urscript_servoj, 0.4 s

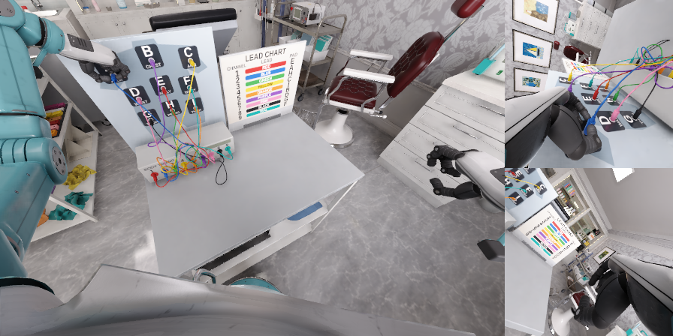R joints -4 26 37 141 56 -68 -16, 418 -357 287, 59 3 -81, 77 27 58, 13, tips 18 27 107, 18 67 107, 7 43 74. L joints 65 43 1 70 55 -94 -72, 588 503 359, 41 30 -86, -59 81 0, 4, tips 18 -32 106, 18 -59 108, 6 -43 74. Torso joints 349. Base. Head 9 52. Camera 128 11 598, 61 9 -79, 15 -99 0
servoj([-0.0769, 0.4560, 0.6437, 2.4678, 0.9736, -1.1898, -0.2733]) # right
rq_move(220) # right
set_thumb([0.018, 0.027, 0.107]) # right
set_index([0.018, 0.067, 0.107]) # right
set_middle([0.007, 0.043, 0.074]) # right
servoj([1.1299, 0.7591, 0.0220, 1.2266, 0.9591, -1.6444, -1.2570]) # left
rq_move(246) # left
set_thumb([0.018, -0.032, 0.106]) # left
set_index([0.018, -0.059, 0.108]) # left
set_middle([0.006, -0.043, 0.074]) # left
set_torso([0.349])
set_base([0.000, 0.000, 0.0000])
set_head([0.1509, 0.9079])

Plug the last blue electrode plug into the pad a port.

set_thumb([0.018, 0.028, 0.106]) # right
rq_move(255) # left
set_thumb([0.020, -0.049, 0.097]) # left
set_index([0.022, -0.042, 0.098]) # left
set_middle([0.006, -0.043, 0.071]) # left
set_base([0.000, 0.000, 0.0002])
set_head([0.1497, 0.9079])
